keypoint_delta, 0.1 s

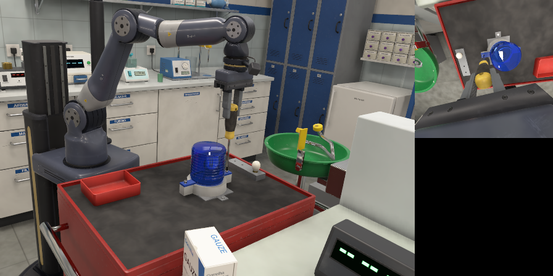R 84 253 966, 0 100 1, -69 1 -72, 31. Camera 1358, 2 33 95, 100 -7 0

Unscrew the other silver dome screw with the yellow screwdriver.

R500502497473499504522499497
